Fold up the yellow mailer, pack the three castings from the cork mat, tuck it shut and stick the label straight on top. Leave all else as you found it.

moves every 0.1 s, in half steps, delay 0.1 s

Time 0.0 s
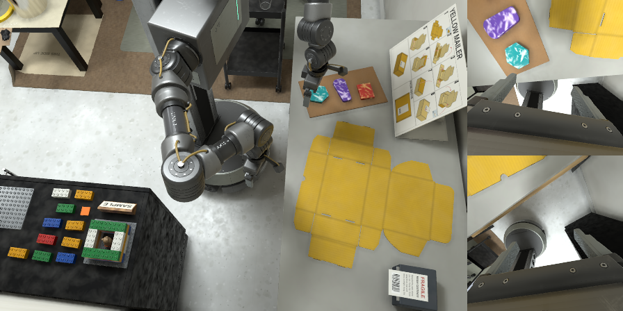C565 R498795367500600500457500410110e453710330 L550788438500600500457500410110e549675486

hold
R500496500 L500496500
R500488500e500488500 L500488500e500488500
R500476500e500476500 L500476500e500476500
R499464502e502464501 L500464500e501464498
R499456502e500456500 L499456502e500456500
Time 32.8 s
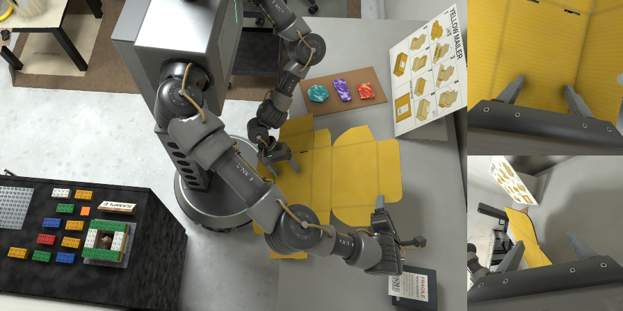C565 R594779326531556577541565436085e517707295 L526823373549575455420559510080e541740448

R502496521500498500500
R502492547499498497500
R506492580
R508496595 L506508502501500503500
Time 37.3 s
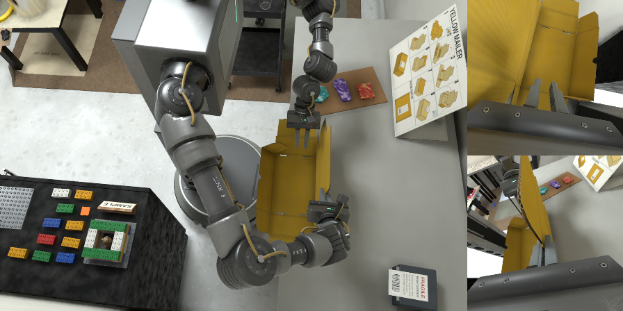C565 R549778341506557582599507488002e491698276 L539800392495580441401503511019e556737494

L568530591469500499500e460500626
L581542570479500500500
L591552543
L580554504
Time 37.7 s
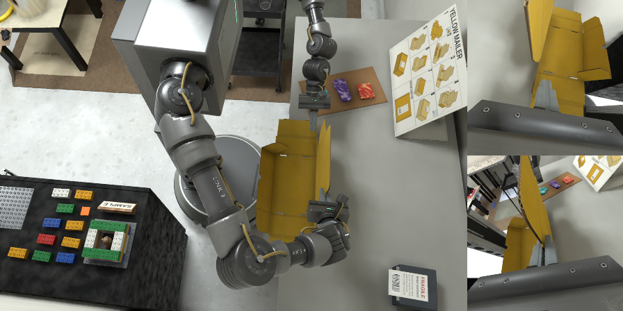C565 R549778341506557582599507488002e491699276 L552806409496567426401505510000e549738519

L553548477
L511536457504500495500
L477526455506500487500
L443516469512502475500
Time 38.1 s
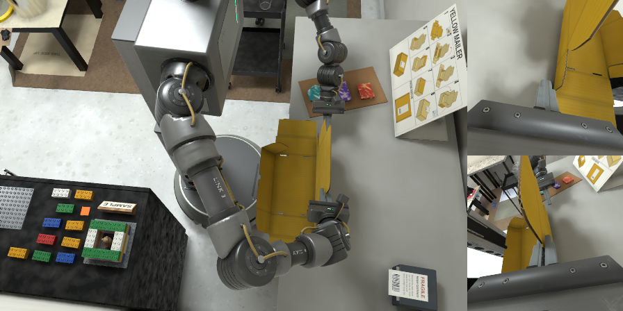C565 R549778341506557582599507488002e491699276 L563816407496567426401506511000e550740512

L425506485516504463500
L422498482521506454500e478526491
L430496463524506451500e482530459
L441492440528508450500e488530419
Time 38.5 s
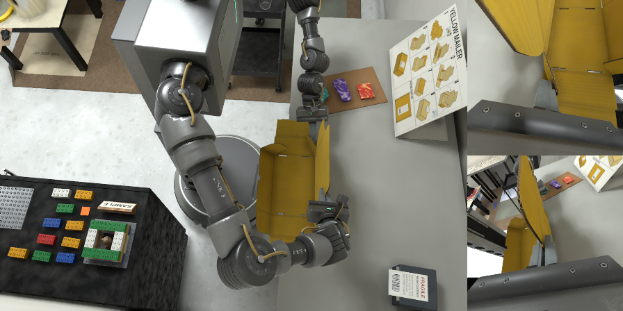C565 R548778341505557582599507489003e492699276 L551817403511573433405527515000e545745510

L459492424534512452500
L486494418537514455500
L511496418540516460500
L531498428536514467500
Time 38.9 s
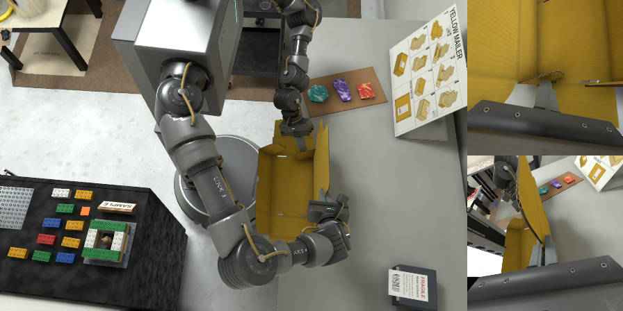C565 R549778341505557582599507489003e492699276 L542816390532579448420552530000e544750490

L541498444529512476500
L538500466519506487500
L524496484506502495500
L495486509492496506500
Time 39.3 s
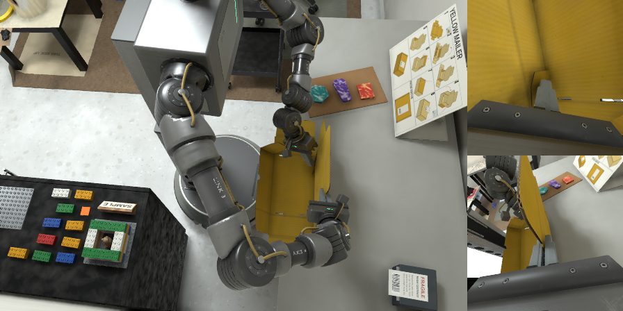C565 R549778341507557582599506487003e491699276 L549816379543582462433557548000e542749471

L473472531481492515500
L464462554474490523500
L472454562469488526500
L484448570465486531500e502498626
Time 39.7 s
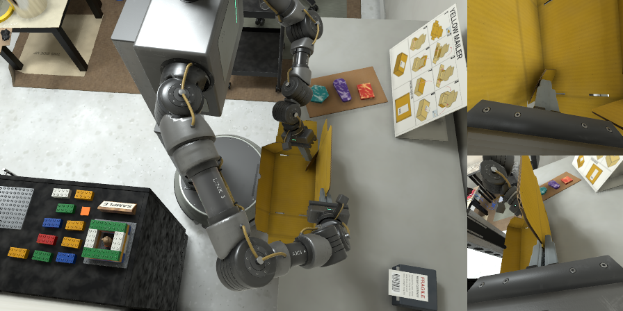C565 R549778341507557582599506487002e491699276 L545811384537581455427556539000e543750482

L490450577464486533513e498490632
L477474587474490530500e480492630
L456504593482492524517e460500621
L443522593488492519500e446502611
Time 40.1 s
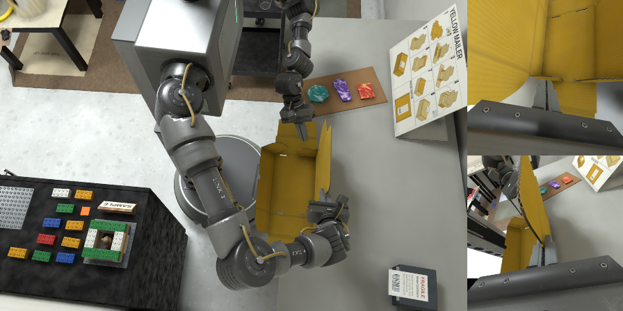C565 R549778341507557582599507487002e491699276 L541802400526576441413545521009e542749507

L439526594488492517508
L441524593488492517500
L441524593490494518509
L443524593490494518500
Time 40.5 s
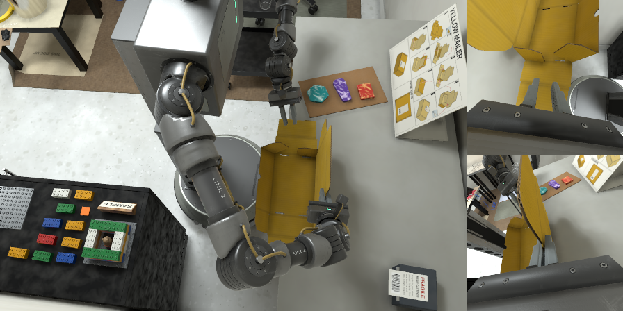C565 R549778341507557582599507487002e491699276 L529806419519574436407535512025e530749529

L443526593490492518506
L449532589488492517500
L459542577491494514500
L488570553495496509500
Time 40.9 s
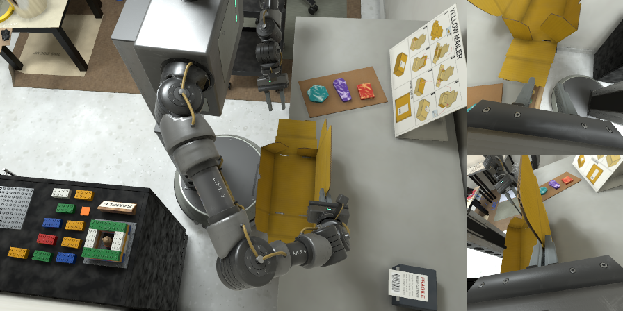C565 R549778341507557582599507487002e491699276 L518811437514572432403524506040e518744547

L510588528e497512491
L517566512e505514483
hold
hold
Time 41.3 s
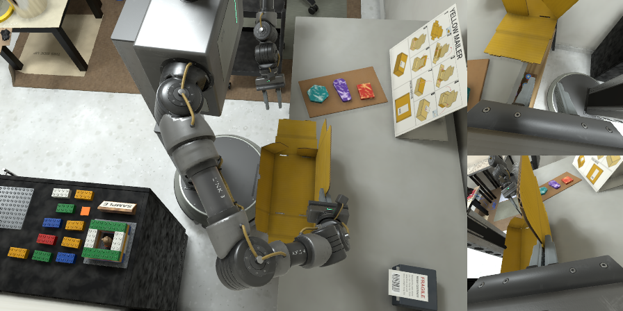C565 R549778341507557582599507487002e491699276 L518825445512570430402520503040e515744548

hold
L501500498
hold
hold
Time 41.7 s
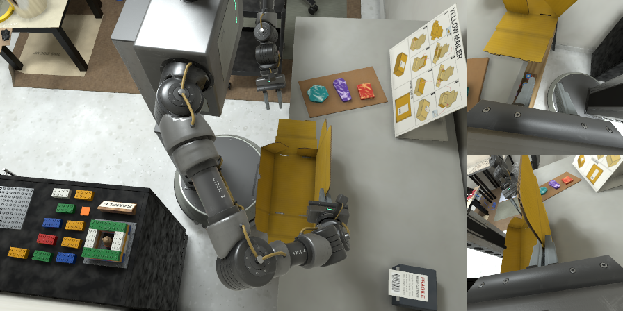C565 R549778341507557582599507487002e491699276 L518826445512570430402520503040e515744548

L501500498
hold
hold
hold
L506536462500502500500
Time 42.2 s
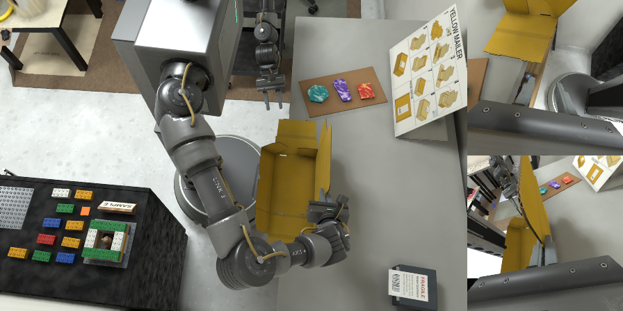C565 R549778341507557582599507487002e491699276 L518826445512571430402520503040e515744548

L510560428500502500506
L508532421
L499478449500500500522
L492438466
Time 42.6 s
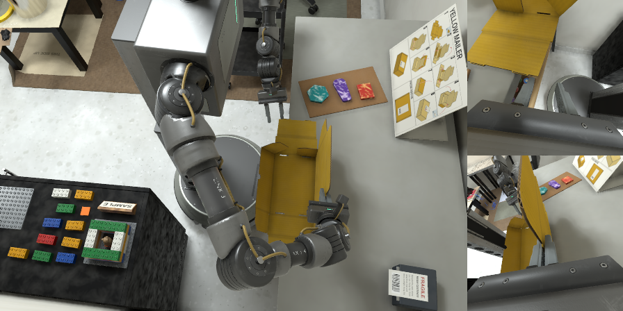C565 R549778341506557582599507487003e491699276 L519831433512571430402520504056e516752538

L483420467499500497527
L477416461501498496500
L473424454502498494525e495514484
L471436440503496490500e485532460
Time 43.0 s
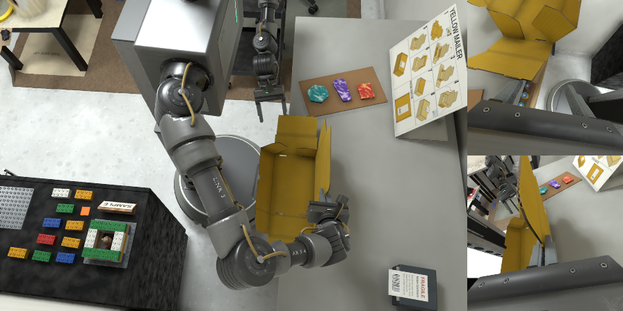C565 R549778341506557582599507488002e491699276 L515817427514570430403522503090e516752538

L473452426504496489510e471548438
L481468414504496489500e461558418
L495480408503494484500e451558409
L506494414503484478500e400566397
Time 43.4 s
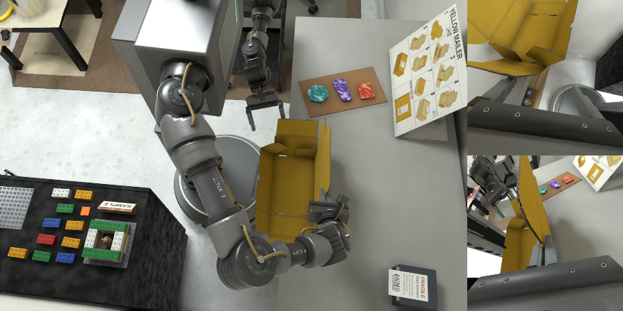C565 R549778341506557582599507488002e491699276 L511808412521571432404530501107e511760527

L507504425505474472500e359566382
L505516443506472475500
L506518454506478481492
L518512468506488489500
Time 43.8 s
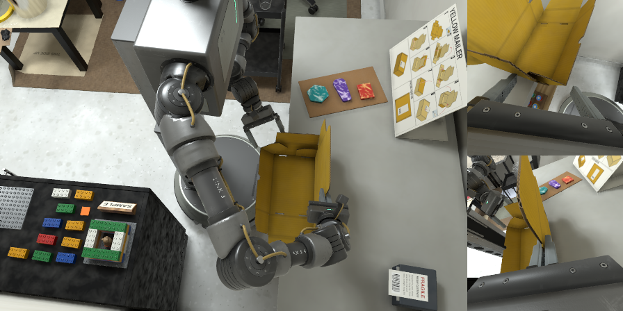C565 R549778341506557582599506488002e491699276 L511809398542567439411545488107e490772506

L533498483504494495485
L542488492504498495500
L540486494502500494495
L537486491502500492500
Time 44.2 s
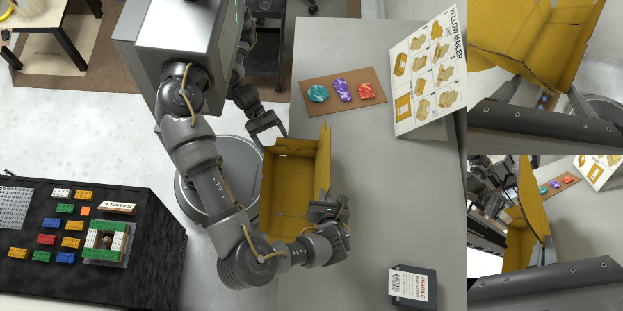C565 R549778341506557582599507488002e491699276 L517808395548567443414549486089e488773498

L535488488503498490500
L526492483513510493500
L513498479525526502500
L507504477534536506500
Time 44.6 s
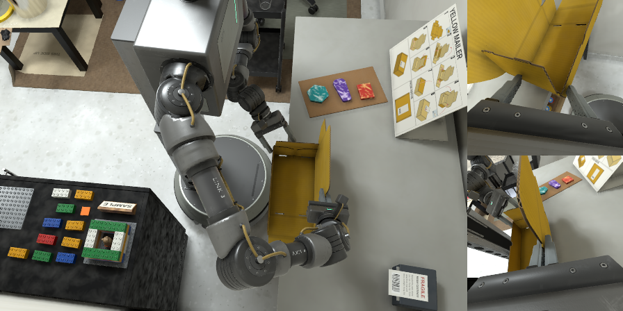C565 R549778341507557582599507488002e491699276 L522806392548568445416553492089e491773495

L503508478537536510500
L502512480539536510500
L501516484541534511497
L499522489543532511500
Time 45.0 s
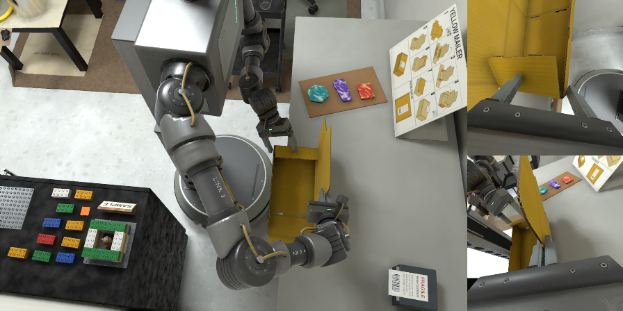C565 R549778341507557582599507487002e491699276 L522807389530584455415545526089e499772489

L495526494542530513500
L494532498544528512495
L493536502546528508500
L495532509541526503505
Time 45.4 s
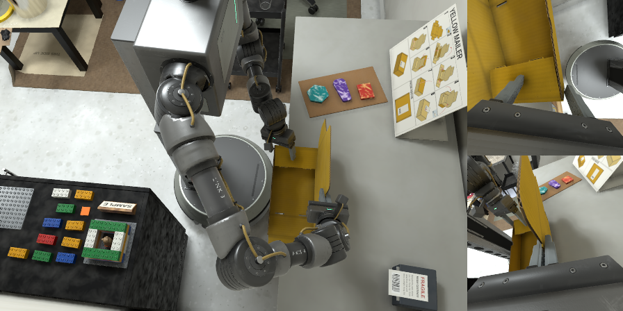C565 R549778341507557582599507487002e491699276 L521812388516596477420527554082e495772476

L497522516532526499500
L507518523523544493500
L521514527519566485500
L537510522521582481494
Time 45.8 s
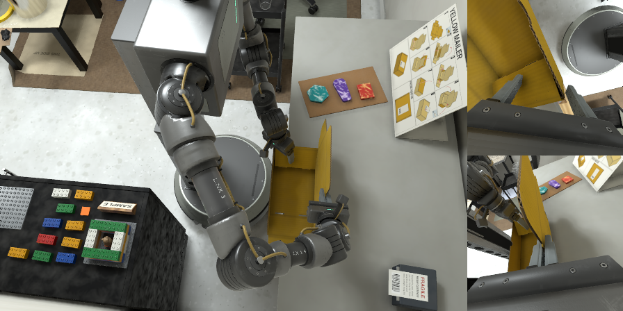C565 R549778341506557582599507487002e491699276 L522815391516598493437516576087e499770470

L553504512524586483488
L561500505528588484500
L562500503529586482485
L556504495519560474500
